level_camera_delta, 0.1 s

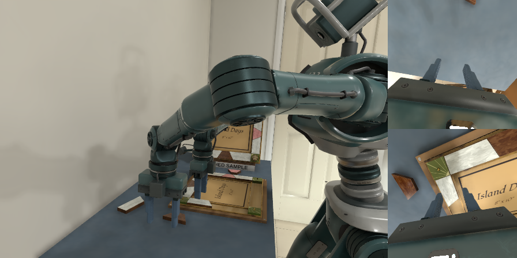R 37 380 874, -1 100 0, 37 0 93, 48. L -66 346 620, 0 100 0, 97 0 -26, 54. Base. Camera 430, 1 18 98, 100 -4 0

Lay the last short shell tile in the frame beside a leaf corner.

R490483543500537500506 L500500500500500500500
